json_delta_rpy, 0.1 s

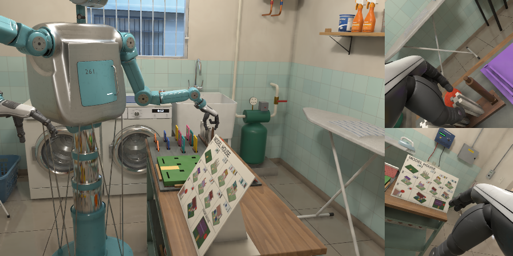R 337 -431 1129, 16 36 -92, 88 38 30, 96, tips 15 -12 123, 21 106 124, 4 106 125. L 342 611 932, 0 0 -100, -69 -73 0, 21, tips 16 -21 124, 16 -72 126, 6 -44 75. Base. Camera 1279 -980 1450, -53 80 -27, 83 56 4

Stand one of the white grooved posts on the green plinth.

{"left": {"position": {"x": -0.5, "y": 0.0, "z": -6.1}, "grip": 0.17, "thumb": {"thumb_x": -0.9, "thumb_y": -2.1, "thumb_z": 0.0}, "index": {"index_x": -1.0, "index_y": 3.3, "index_z": 0.1}}}
